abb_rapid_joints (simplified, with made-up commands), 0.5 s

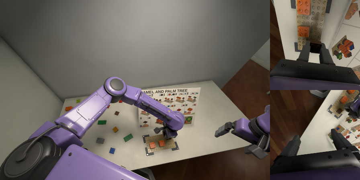R joints 152 80 36 132 67 109 -152, 370 -300 1086, 0 0 -100, 26 97 0, 94. L joints 86 -1 63 85 -71 -75 45, 399 -81 844, 0 1 -100, 89 45 0, 31. Torso joints 825. Base. Camera 123 27 1537, 61 23 -76, 35 -93 0
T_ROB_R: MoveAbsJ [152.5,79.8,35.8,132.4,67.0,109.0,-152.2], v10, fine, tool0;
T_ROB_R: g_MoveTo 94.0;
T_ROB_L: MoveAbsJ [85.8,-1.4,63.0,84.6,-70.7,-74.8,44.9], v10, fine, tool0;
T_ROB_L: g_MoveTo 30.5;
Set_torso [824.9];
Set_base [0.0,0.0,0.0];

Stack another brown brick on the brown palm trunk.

T_ROB_R: MoveAbsJ [152.6,79.9,35.8,132.4,67.0,109.1,-152.3], v10, fine, tool0;
T_ROB_L: MoveAbsJ [80.8,-9.0,61.6,71.9,-70.5,-72.8,44.3], v150, fine, tool0;
T_ROB_L: g_MoveTo 20.8;
Set_torso [824.1];
